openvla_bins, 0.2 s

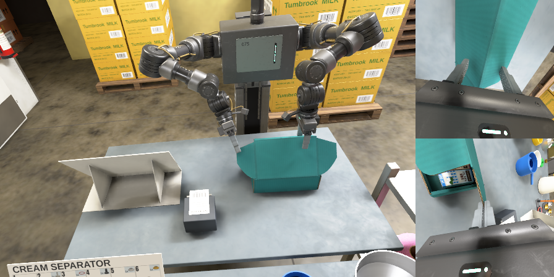R 121 45 1065, 37 93 3, -8 6 -99, 2. L 381 3 1059, 9 76 64, 1 -64 77, 70. Base. Camera 1685, -9 -77 -63

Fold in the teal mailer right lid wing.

128 128 128 128 128 128 0 129 137 129 117 129 129 127 128 128 128
